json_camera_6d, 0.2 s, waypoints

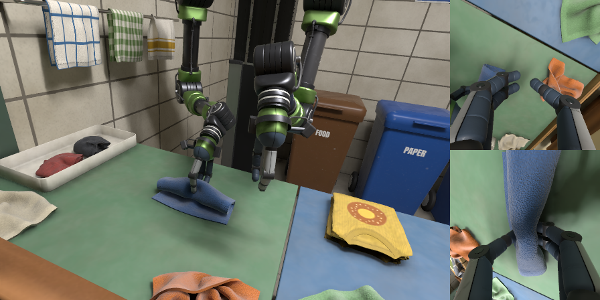R -83 110 743, -23 97 3, 30 4 95, 15, tips 0 -16 144, 12 16 145, -12 17 145. L 77 61 527, -9 90 42, -2 42 -91, 16, tips 0 17 146, 12 -16 146, -12 -16 147. Base. Camera 1273, 8 -90 -43
{"right": {"position": [-0.083, 0.110, 0.743], "rotation": [-0.928, -0.225, 0.296, 0.295, 0.039, 0.955], "gripper": 0.015, "thumb": [0.000, -0.016, 0.144], "index": [0.012, 0.016, 0.145], "middle": [-0.012, 0.017, 0.145]}, "left": {"position": [0.077, 0.061, 0.527], "rotation": [0.996, 0.088, 0.015, -0.024, 0.423, -0.906], "gripper": 0.016, "thumb": [0.000, 0.017, 0.146], "index": [0.012, -0.016, 0.146], "middle": [-0.012, -0.016, 0.147]}, "base": [0.000, 0.000, 0.000]}

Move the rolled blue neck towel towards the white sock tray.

{"right": {"position": [-0.083, 0.106, 0.741], "rotation": [-0.923, -0.229, 0.308, 0.311, 0.024, 0.950], "gripper": 0.000, "thumb": [0.000, -0.009, 0.141], "index": [0.012, 0.012, 0.144], "middle": [-0.012, 0.012, 0.144]}, "left": {"position": [0.077, 0.061, 0.527], "rotation": [0.996, 0.088, 0.015, -0.024, 0.423, -0.906], "gripper": 0.016, "thumb": [0.000, 0.016, 0.146], "index": [0.012, -0.016, 0.147], "middle": [-0.012, -0.016, 0.147]}, "base": [0.000, 0.000, 0.000]}
